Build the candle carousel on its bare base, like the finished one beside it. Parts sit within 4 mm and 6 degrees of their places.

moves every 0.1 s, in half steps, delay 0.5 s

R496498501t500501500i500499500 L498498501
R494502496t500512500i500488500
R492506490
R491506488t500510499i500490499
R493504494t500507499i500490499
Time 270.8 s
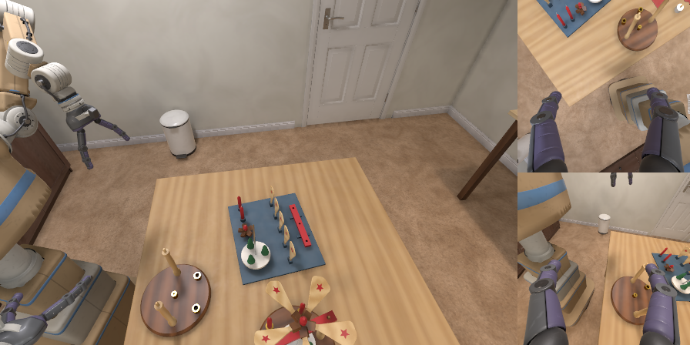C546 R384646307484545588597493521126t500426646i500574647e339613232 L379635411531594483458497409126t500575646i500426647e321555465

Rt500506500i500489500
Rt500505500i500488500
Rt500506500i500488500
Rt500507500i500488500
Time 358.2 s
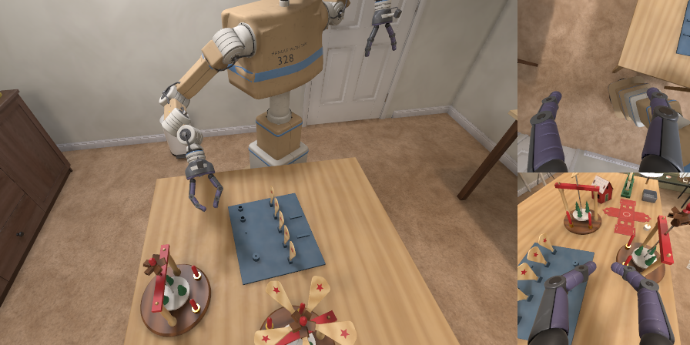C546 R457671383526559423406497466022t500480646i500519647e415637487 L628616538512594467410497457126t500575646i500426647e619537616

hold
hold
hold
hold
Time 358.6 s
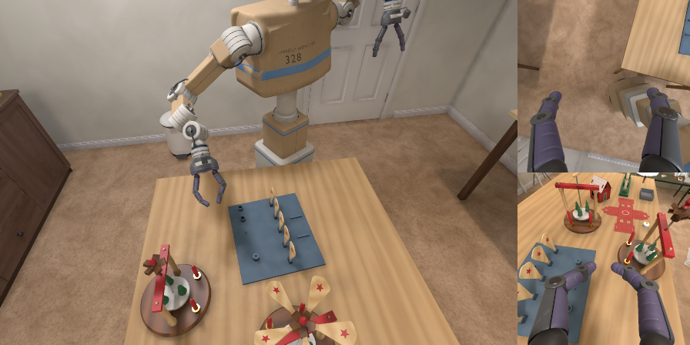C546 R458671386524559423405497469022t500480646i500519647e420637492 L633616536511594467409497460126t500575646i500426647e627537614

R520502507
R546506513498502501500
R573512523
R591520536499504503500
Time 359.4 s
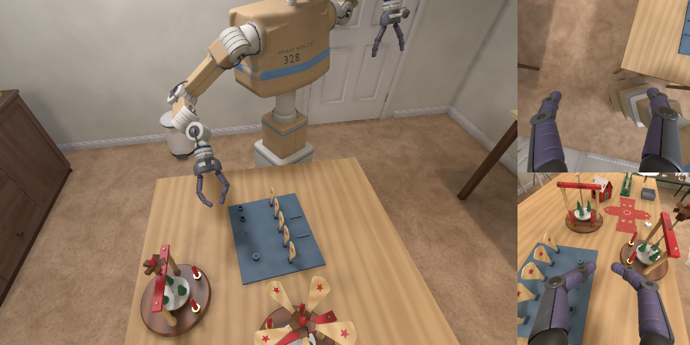C546 R462672387523559422405497469022t500480646i500519647e422639491 L633616536512594467409497460126t500575646i500426647e627537614

R570530587498502501500
R556530590498504501500
R545532596
R538536599497504503500e583480616
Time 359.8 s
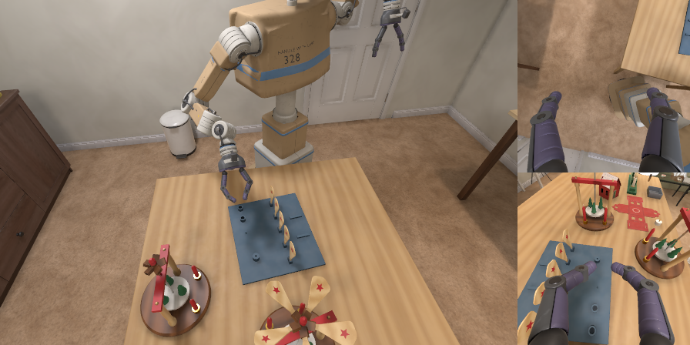C546 R481677396521558422404495471022t500480646i500519647e432650497 L633616536511594467409497460126t500575646i500426647e627537614

R526542595497504503500e534468590
R519550589499504503500e493468560
R514556563498504501500e485480529
R508558531498504501500e498494507
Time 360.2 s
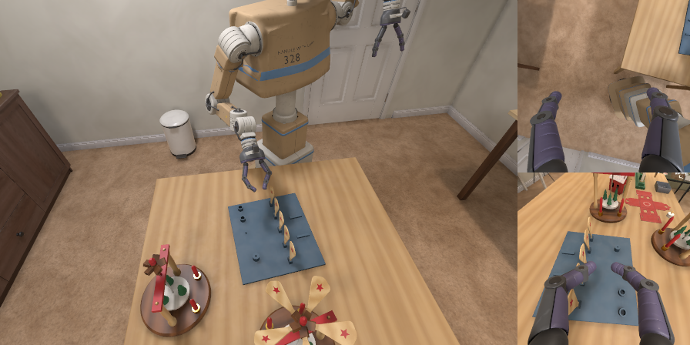C546 R497684413520558421404495473022t500480646i500519647e453660518 L633616536512594467409497460126t500575646i500426647e627537614

R506548500
R505534481501502502500
R502518482
hold
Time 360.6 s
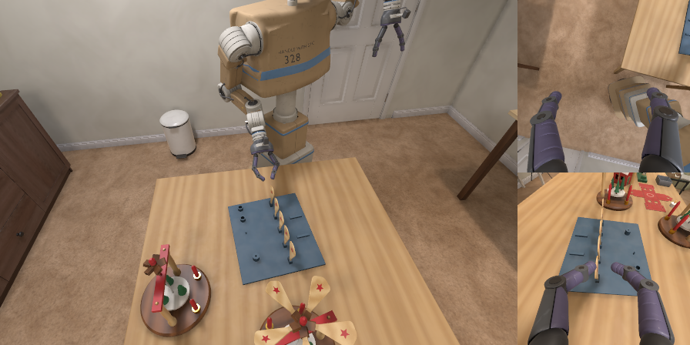C546 R504693434516558420403494476022t500480646i500519647e462654538 L633616536511594467409497460126t500575646i500426647e627537614

R497498499
hold
hold
hold
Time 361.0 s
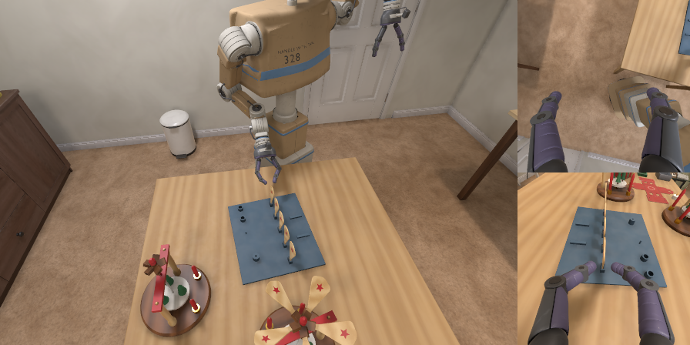C546 R506703436514557419403492478022t500480646i500519647e463655537 L633616536511594467409497460126t500575646i500426647e627537614

R497500499
R497500497
hold
hold
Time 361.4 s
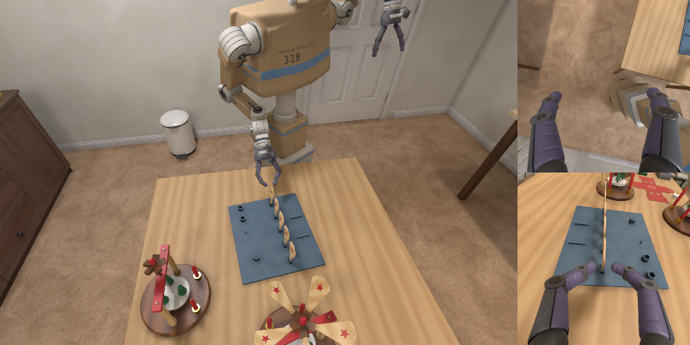C546 R506704435514557419403492478022t500480646i500519647e463655536 L633616536511594467409497460126t500575646i500426647e627537614

hold
R500508489
R500516478
R500518472
R501516474
R503512480
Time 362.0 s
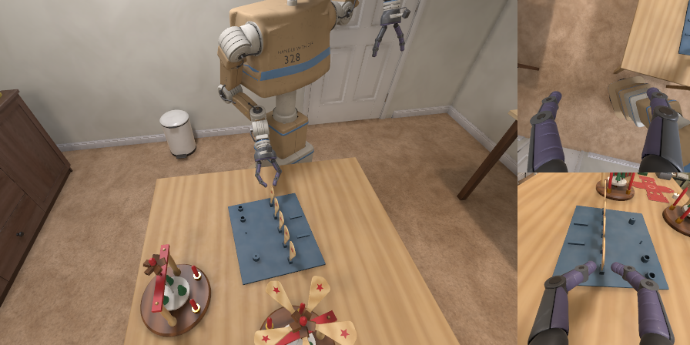C546 R506704434514557419403492478022t500480646i500519647e463656536 L633616536511594467409497460126t500575646i500426647e627537614

R502510484t500505500i500495500
R501508487
R498506490t500506500i500494500
Rt500505500i500494500
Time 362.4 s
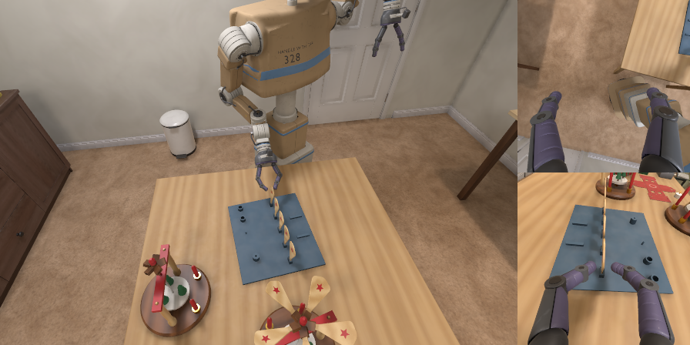C546 R506707431514557419403492478022t500480646i500519647e464658532 L633616536511594467409497460126t500575646i500426647e627537614

Rt500505500i500494500
Rt500505500i500494500
Rt500505500i500494500
Rt500501499i500498499
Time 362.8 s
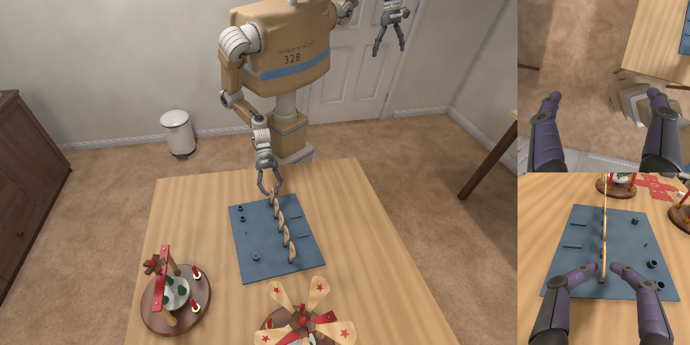C546 R507710427514557419403492478015t500484646i500516647e465659528 L633616536511594467409497460126t500575646i500426647e627537614

Rt500506497i500490495
Rt500512494i500482490
Rt500516492i500477487
Ri500478488
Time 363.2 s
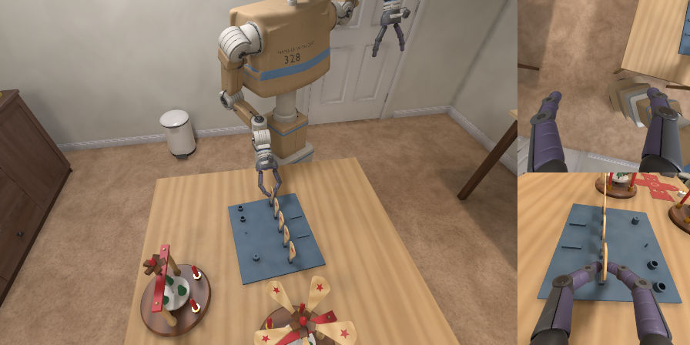C546 R507710426514557419403492478002t500490646i500509647e465660527 L633616536511594467409497460126t500575646i500426647e627537614

hold
R498496501
R498482501
R498466501
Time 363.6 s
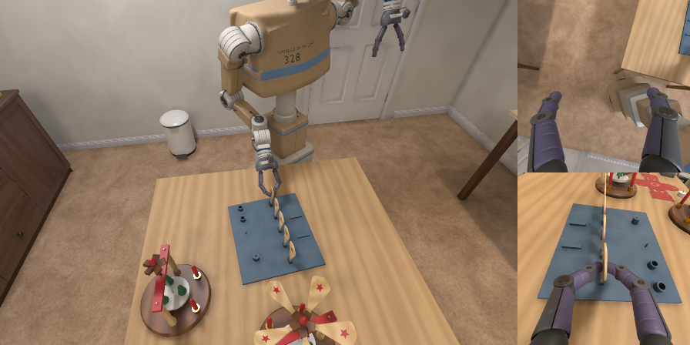C546 R507710426514557419403492478000t500492646i500507646e465660527 L633616536511594467409497460126t500575646i500426647e627537614

R485452495500498504500
R468446489498496511500
R449450479497492520500
R434454472498490529500
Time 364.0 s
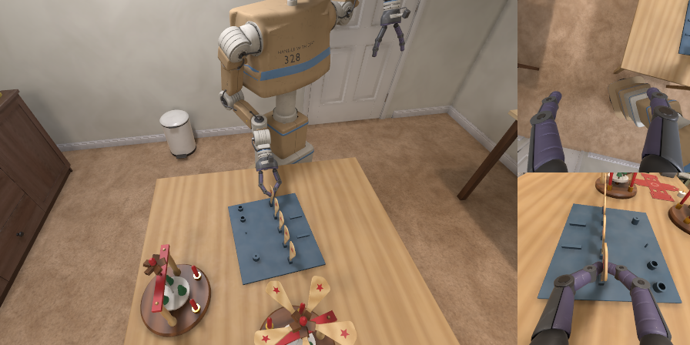C546 R507710426514557419403492478000t500493645i500507646e465660527 L633616536511594467409497460126t500575646i500426647e627537614

R428458463498488533500
R429460459497486536500e448498460
R432464456496486534500
R432466451497488536500
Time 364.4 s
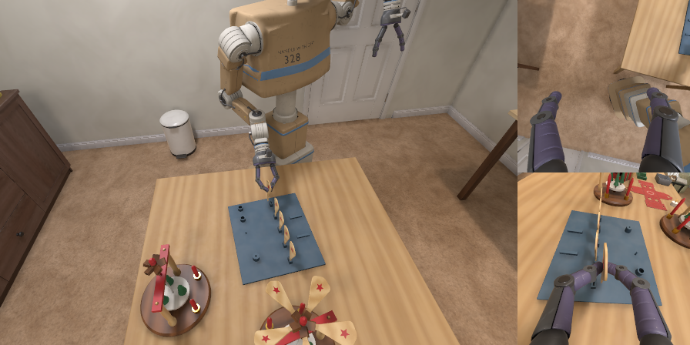C546 R503700424512557419404486476000t500493645i500507646e463659528 L633616536511594467409497460126t500575646i500426647e627537614

R436466445497488536500
R438466440497488536500
R441466437497488536500
R448468436496488534500
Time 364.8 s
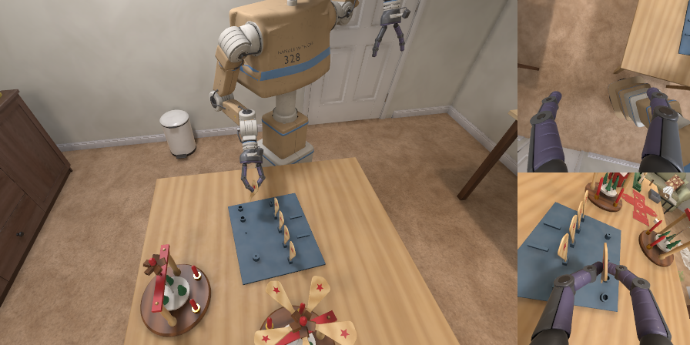C546 R488692417506558419413463467000t500493645i500507646e454659523 L633616536511594467409497460126t500575646i500426647e627537614

R453468432496488534500e455476434
R456468429498488535500
R459468426497486536500
R465470426496486534500
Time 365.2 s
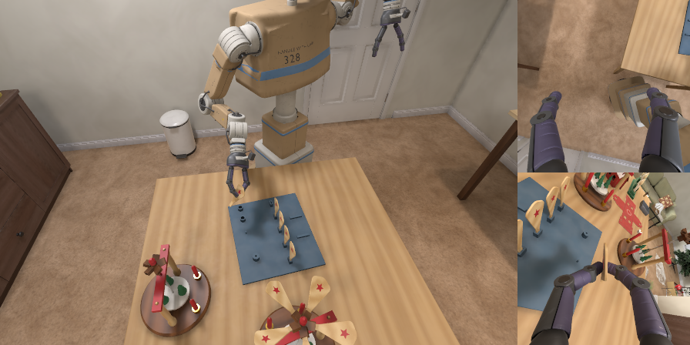C546 R475685404498557418429442461000t500493645i500507646e444657511 L633616536511594467409497460126t500575646i500426647e627537614

R469470424496488534500
R472470423498488535500
R477472423498486535500e492470430
R481474422497486536500e497466430
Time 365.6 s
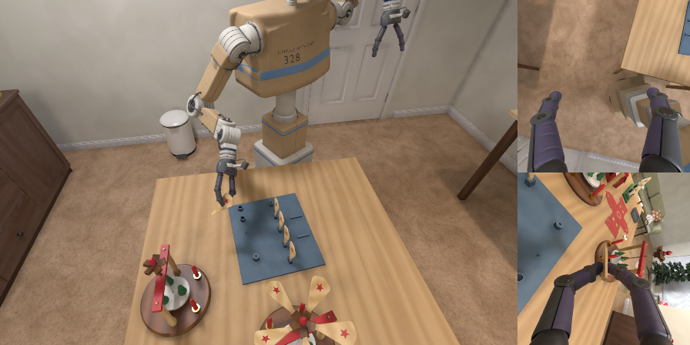C546 R465679389492554416450425457000t500493645i500507646e435652497 L633616536511594467409497460126t500575646i500426647e627537614

R482474419496486534500e504468432
R484474418498488533500e511468434
R484480420498488529500
R480482426498490522500
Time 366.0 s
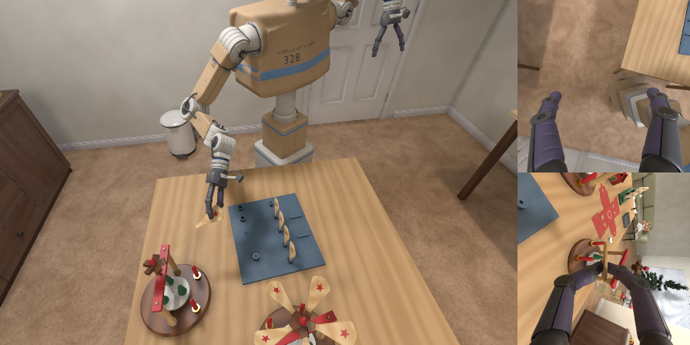C546 R459673372486549414475414455000t500493645i500507646e433648483 L633616536511594467409497460126t500575646i500426647e627537614

R477488445499494513500
R476494471
R486496491
R496496500
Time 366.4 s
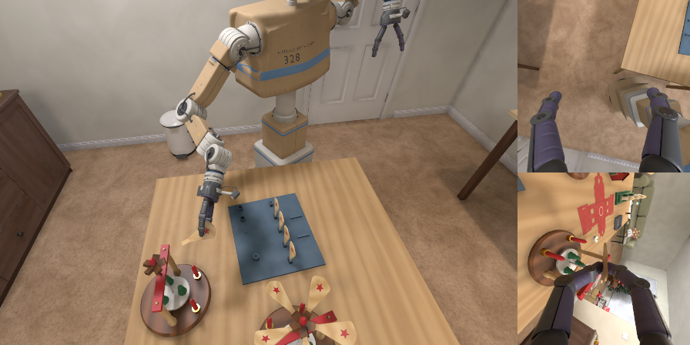C546 R455668354483544412501410455000t500493645i500507646e433641468 L633616536511594467409497460126t500575646i500426647e627537615

hold
hold
hold
hold
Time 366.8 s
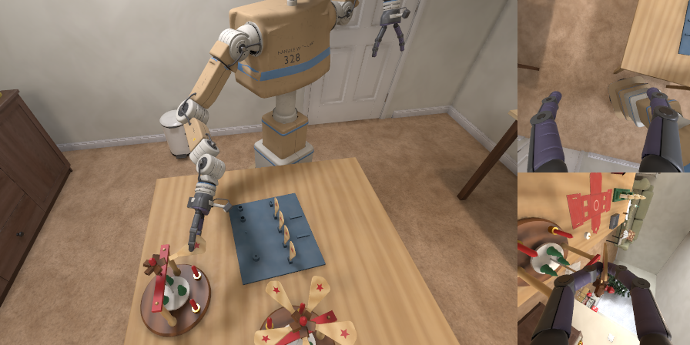C546 R449667344482542411511411456000t500493645i500507646e436637460 L633616536511594467409497460126t500575646i500426647e627537615

R502494506
hold
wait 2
R499496503498500501500
R494496500
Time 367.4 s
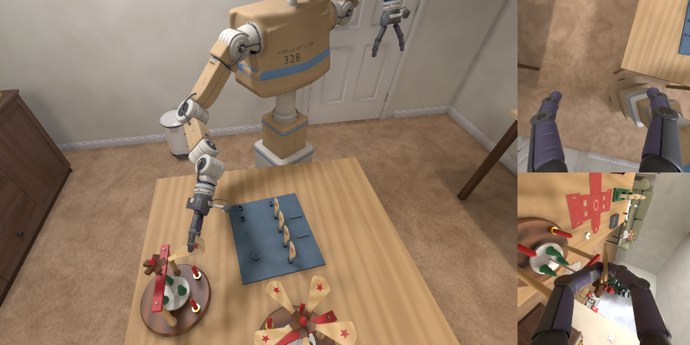C546 R449667343483542411510411456000t500493645i500507646e437637460 L633616536511594467409497460126t500575646i500426647e627537615

R491496499497498499500
R491496499
R494496500
R494496500
R493496498
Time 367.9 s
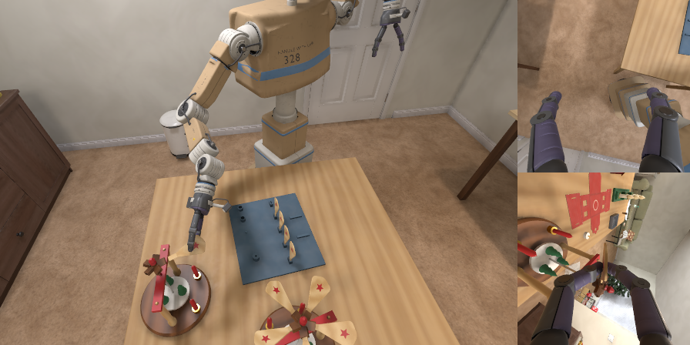C546 R449667344483541411511410457000t500493645i500507646e436637460 L633616536511594467409497460126t500575646i500426647e627537615

R491498499
R491498499
R491498499
R489496498
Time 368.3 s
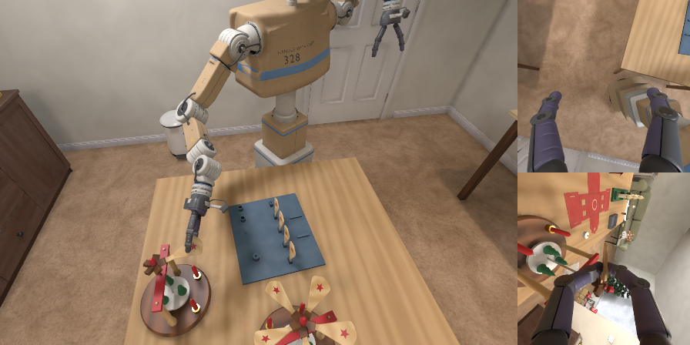C546 R448667343484540410510410458000t500493645i500507646e436637460 L633616536511594467409497460126t500575646i500426647e627537615

R489496498
R491498499
R493498498
R494496500
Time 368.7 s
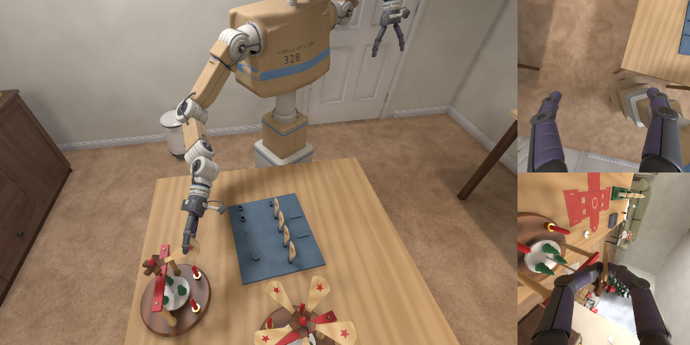C546 R446667342484540410510410458000t500493645i500507646e436636460 L633616536511594467409497460126t500575646i500426647e627537615

hold
hold
hold
hold
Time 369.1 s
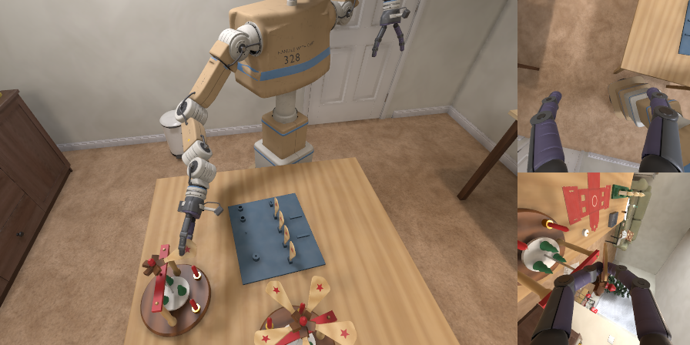C546 R444668341484541410510410458000t500493645i500507646e436636459 L633616536511594467409497460126t500575646i500426647e627537615

R497496510499496503500
R493496516498492505500
R485496523495488510500
R480496527494484513500
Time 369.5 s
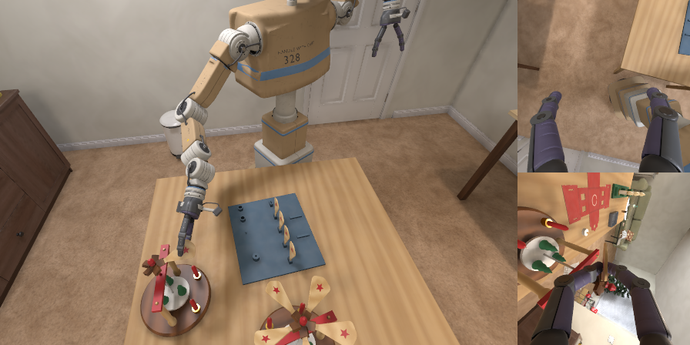C546 R443668341484540410510410458000t500493645i500507646e436636459 L633616536511594467409497460126t500575646i500426647e627537615

R478498528492482514500
R478498526492482512500
R474496523490482512500
R472496522489482511500
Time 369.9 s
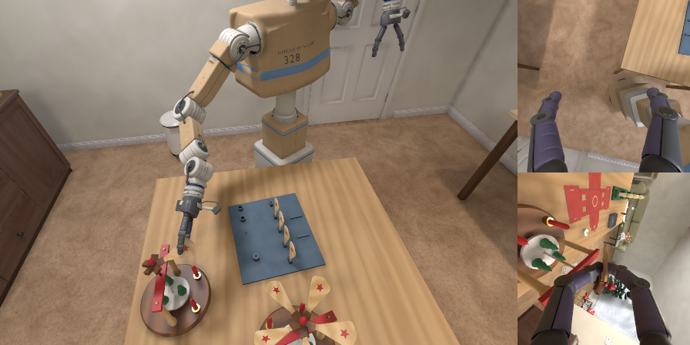C546 R442668342486539409514410459000t500493645i500507646e434635461 L633616536511594467409497460126t500575646i500426647e627537615

R469498520488482509500
R470498518488482509500
R468498512486482508500
R469498510486482508500
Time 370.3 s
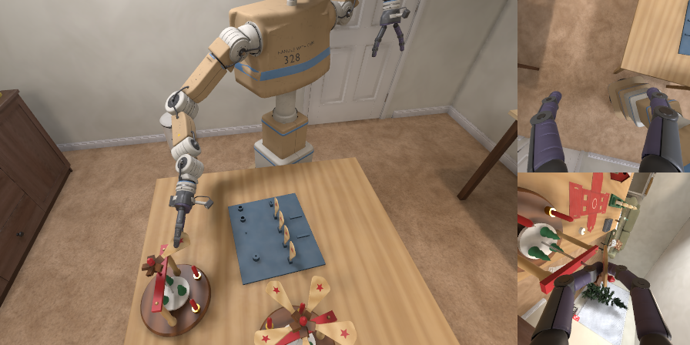C546 R438668348495533406528410467000t500493645i500507646e427632467 L633616536511594467409497460126t500575646i500426647e627537615

R467498508487484505500
R468498506486484503500
R474498504488486502500
R482496503490490502500
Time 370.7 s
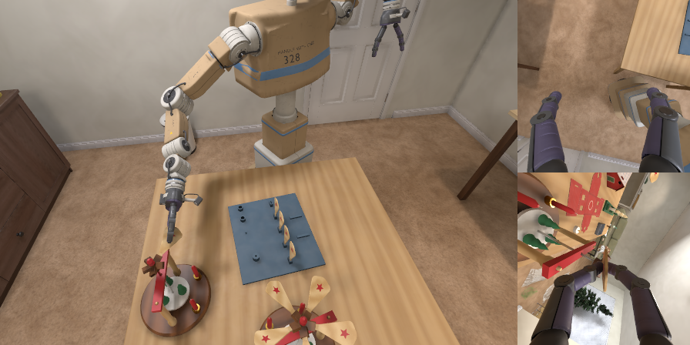C546 R432668351506525403538410479000t500493645i500507646e422630471 L633616536511594467409497460126t500575646i500426647e627537615

R491496504
R497496503498498501500t500511495i500483492
Rt500504499i500494498
Rt500499500i500501500
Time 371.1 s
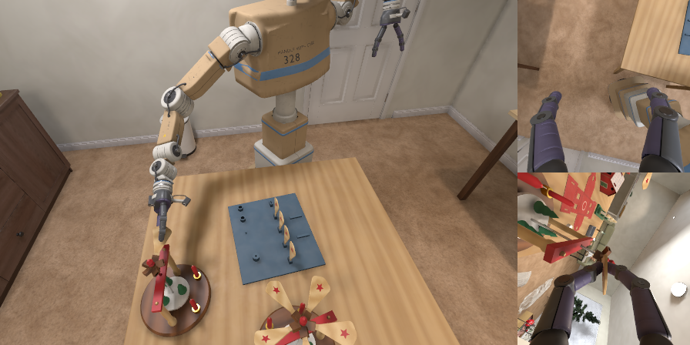C546 R425668352517516403543410492000t500493645i500507646e422630471 L633616536511594467409497460126t500575646i500426647e627537614

Rt500497500i500503500
Rt500495499i500505499
Rt500488500i500512500
Rt500490500
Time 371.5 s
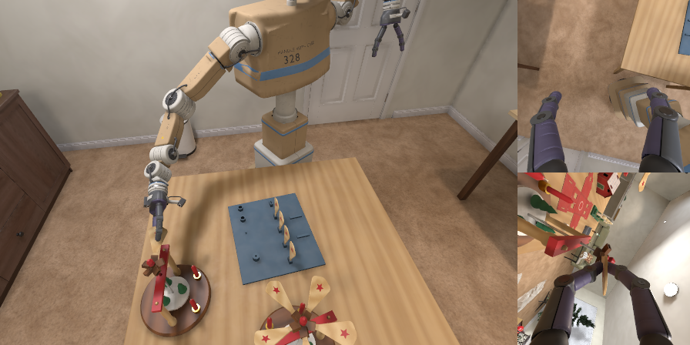C546 R423668352521513403544410497000t500493645i500507646e424631469 L633616536511594467409497460126t500575646i500426647e627537614

Ri500507500
hold
Ri500501500
hold
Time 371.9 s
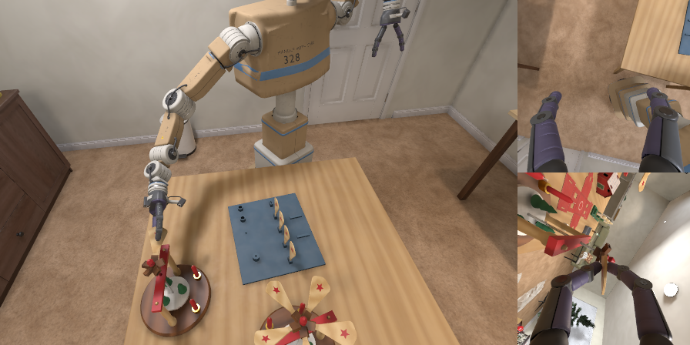C546 R423668352521514403544410497006t500488645i500511646e424631469 L633616536511594467409497460126t500575646i500426647e627537614

hold
R497494520t500501500i500497500
R493490537t500505499i500492498
R491490549t500501500i500498500
R491490555501500497500i500502501
R495488570503504490500t500498501e462478562
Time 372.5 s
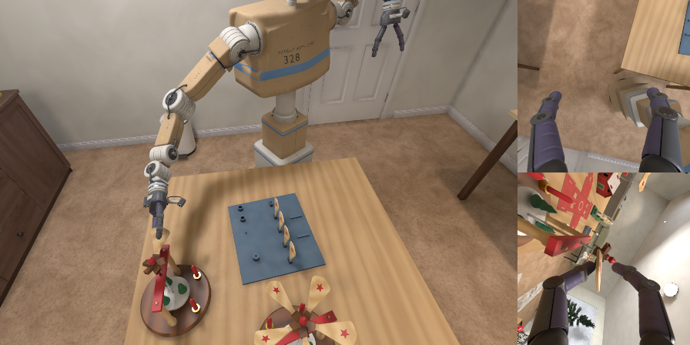C546 R423668352521514403544410497024t500479646i500520646e424631469 L633616536511594467409497460126t500575646i500426647e627537614

R503484580506508483500
R524486581509510473500i500501500
R547488572509512469500
R568492555511514466500
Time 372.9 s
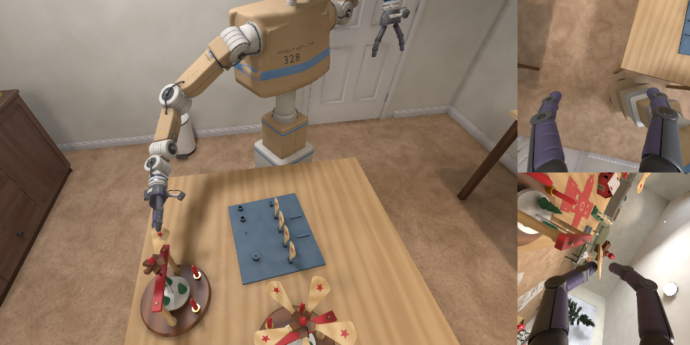C546 R422667359521514403543410496017t500482645i500516646e420630475 L633616536511594467409497460126t500575646i500426647e627537615

R582498541512514465500
R590500528513514467500
R590502521511512468500e520534507
R593504518511512466500e526540501
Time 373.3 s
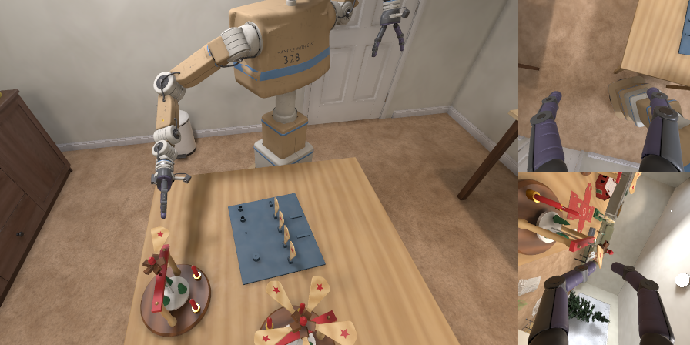C546 R424665375517517403529405488022t500480646i500519647e412625490 L633616536512594467409497460126t500575646i500426647e627537614

R589508519513512467500
R590508521513514467500
R588508522513514467500
R590510528512512465500
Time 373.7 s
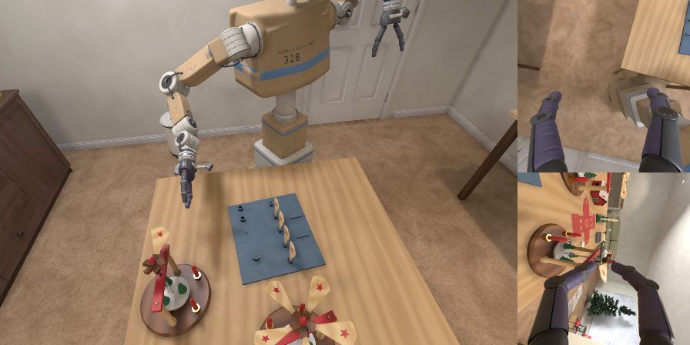C546 R441665383511523403503403478022t500480646i500519647e413629500 L633616536512594467409497460126t500575646i500426647e627537614

R585512532512512465500
R581514538513514467500
R577514543513514467500
R575516550513514467500e585546532
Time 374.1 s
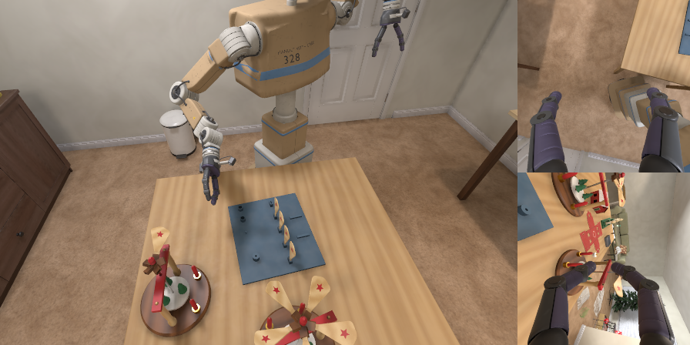C546 R460668387507529405477407470022t500480646i500519647e421639500 L633616536512594467409497460126t500575646i500426647e627537614

R568518555513514467500e583538539
R562522560513514467500
R555522565511514468500
R551526571512514465500
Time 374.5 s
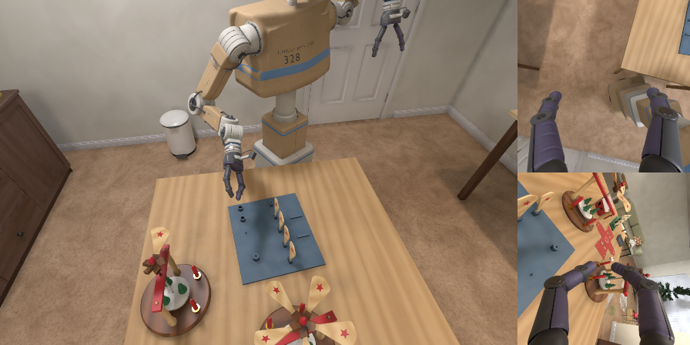C546 R478671394506537407452419465022t500480646i500519647e435653502 L633616536512594467409497460126t500575646i500426647e627537614

R544530571513514467500
R537536569513514467500
R534544566513514467500
R530556555513514467500
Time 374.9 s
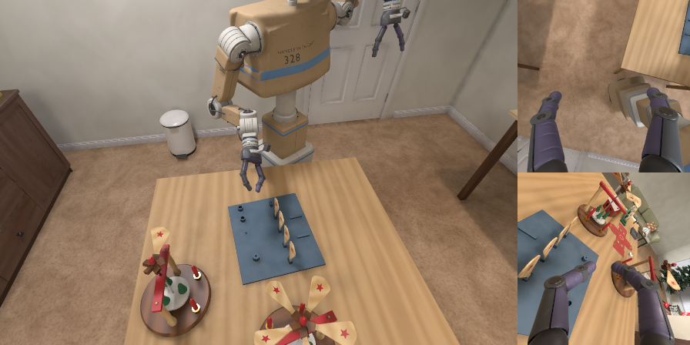C546 R493676405506544410431437464022t500480646i500519647e453661511 L633616536511594467409497460126t500575646i500426647e627537614

R527566537513514467500
R522570502513514467500
R515568471514512469500
R510552460510508475500
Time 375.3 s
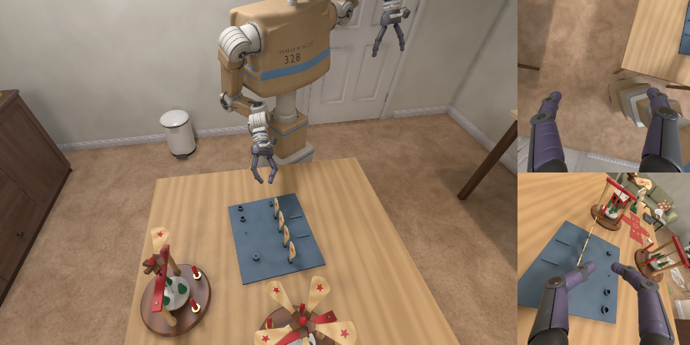C546 R502683420509550414414460468022t500480646i500519647e465661524 L633616536511594467409497460126t500575646i500426647e627537614

R504532466505506485500
R500512483
R498502494501500497500
R498498501
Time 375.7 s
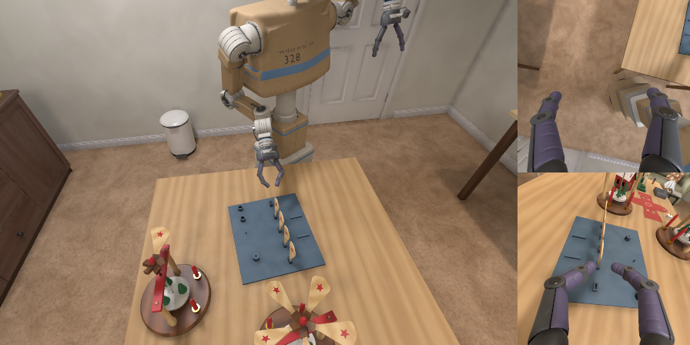C546 R509698425512555418404484475022t500480646i500519647e466659529 L633616536511594467409497460126t500575646i500426647e627537614

hold
hold
hold
R496498500
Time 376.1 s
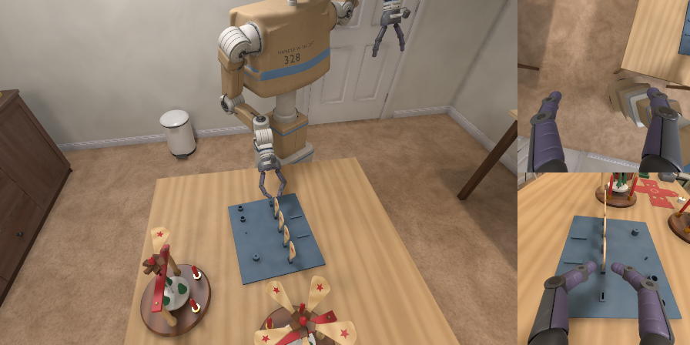C546 R510704419515557419403494478022t500480646i500519647e466662521 L633616536511594467409497460126t500575646i500426647e627537614

hold
R496500500
hold
hold
